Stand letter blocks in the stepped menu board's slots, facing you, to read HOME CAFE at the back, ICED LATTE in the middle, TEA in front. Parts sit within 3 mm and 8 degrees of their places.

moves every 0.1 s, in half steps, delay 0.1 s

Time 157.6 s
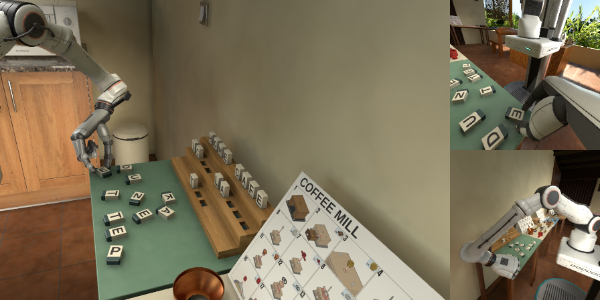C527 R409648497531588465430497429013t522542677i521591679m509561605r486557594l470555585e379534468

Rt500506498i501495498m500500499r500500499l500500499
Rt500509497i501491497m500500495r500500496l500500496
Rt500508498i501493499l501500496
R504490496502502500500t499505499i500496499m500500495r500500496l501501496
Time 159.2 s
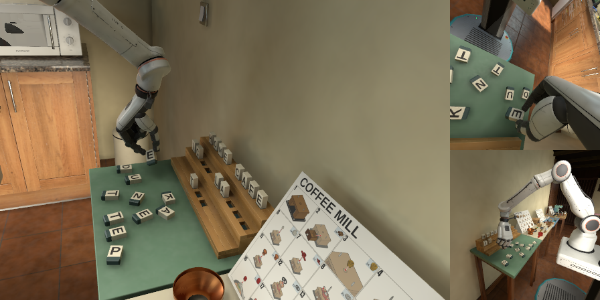C527 R454626494540588524408538513012t522544677i521590678m510563589r486560580l469559573e392499428

R599480488554542492500
R590484489552540492500
R576490491548536492500
R562494492544534492500
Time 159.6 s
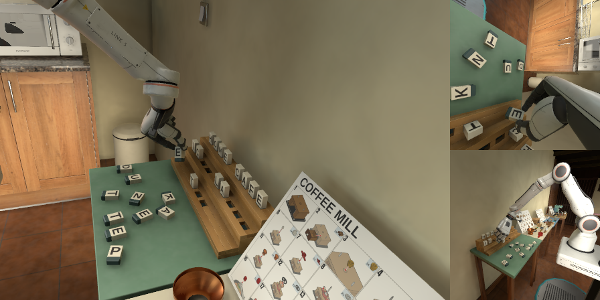C527 R476622492555573540422529555012t522544677i521590678m510563589r485561580l469559573e396497417

R550496496542532492500
R542498498542532492500
R532502499538530491500
R526504499538530491500
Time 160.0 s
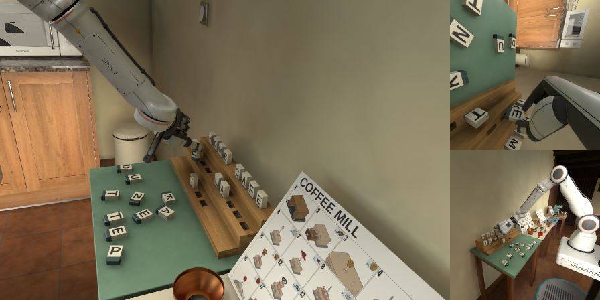C527 R488620492569557544439512579012t522544677i521590678m510563589r485561580l469559573e401499413

R516506501534526491500
R508506500530524491500
R502506502524518493500
R500504502518514495500
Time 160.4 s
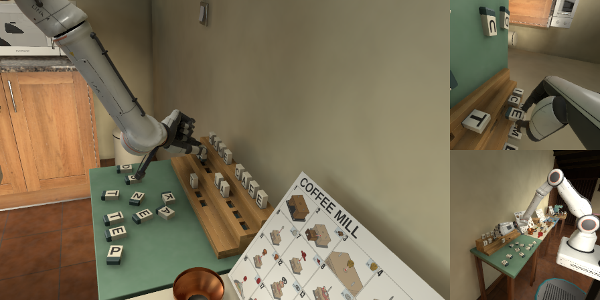C527 R492621491580544541456495590012t522544677i521590678m510563589r485561580l469559573e405502414

R498502502512506496500
hold
R498498500500500498500t501508498i501492498
Rt501505499i501495499
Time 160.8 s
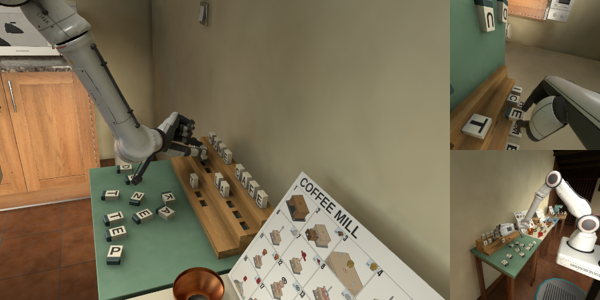C527 R492621491582540541460490591012t522544677i521590678m510563589r485561580l469559573e407505415

Rt501504499i501496499m499500502r500500501l501499501
Rm499500503r500499503l501499502
Rm500499504l501499503
R498498500i500495499r500499503
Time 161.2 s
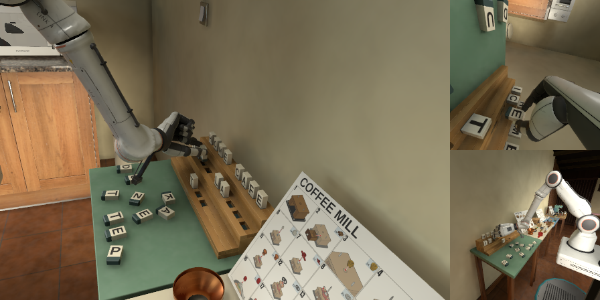C527 R492621491582540540460491591012t522543677i522591678m509563591r486560582l469558574e407505416

hold
hold
hold
R500508498504498500500m500500502l501500501
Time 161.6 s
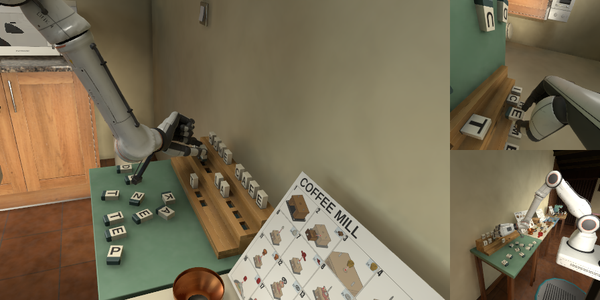C527 R492621492582540540460491591012t522543677i521591678m510562593r486559584l469558576e407505416

R502518498
R502520498504498500500
R500516500502498500500
R500516500
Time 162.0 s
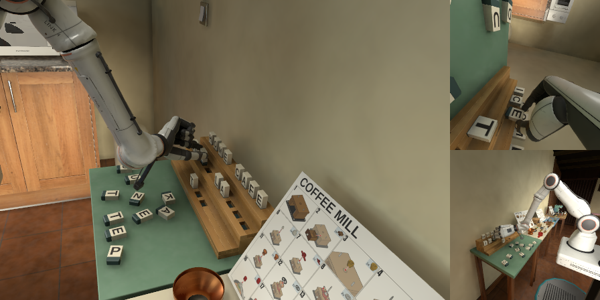C527 R492625492582539542459488590012t523543677i521591678m510562595r486559584l470558577e410508416

R500512500
R498506500
hold
R498498498
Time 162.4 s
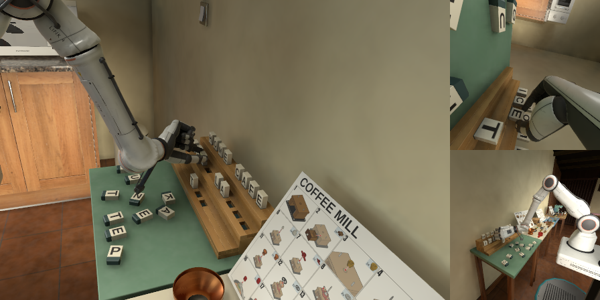C527 R493628492581539543459488590012t522543677i521591678m510562595r486559584l470558577e412510417

hold
Rt500503499i500496499
Rt500501500i500499500
R500500498t500499500i500501500
Rt500499500
